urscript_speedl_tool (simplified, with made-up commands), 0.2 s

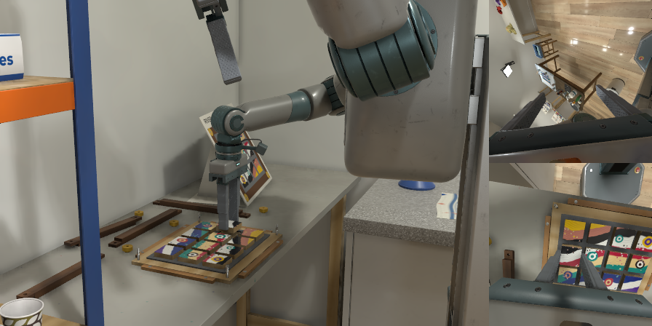R -36 494 1446, 0 100 0, -41 0 -91, 49. L -31 20 775, 23 64 -74, 20 71 67, 128. Base. Camera 539, 0 23 97, 100 -1 0

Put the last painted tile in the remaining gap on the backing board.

right: speedl(in_tool([-0.005, 0.001, 0.031, 0.00, 0.00, 0.00]), a=5)
right: rq_move(177)
left: speedl(in_tool([0.000, 0.000, 0.000, 0.00, 0.00, 0.00]), a=5)
left: rq_move(0)
set_base([0.000, 0.000, 0.00])
